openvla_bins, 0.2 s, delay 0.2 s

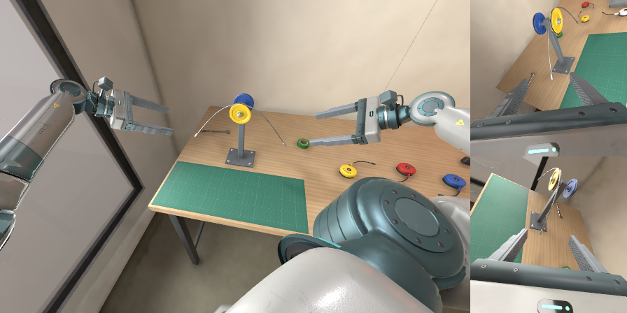R 273 -92 611, -69 6 72, 32 -87 38, 99. L -241 -129 651, 73 9 68, 34 81 -48, 99. Camera 614, 0 -72 -69

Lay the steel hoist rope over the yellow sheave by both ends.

129 128 126 128 128 128 199 127 127 126 128 128 128 199
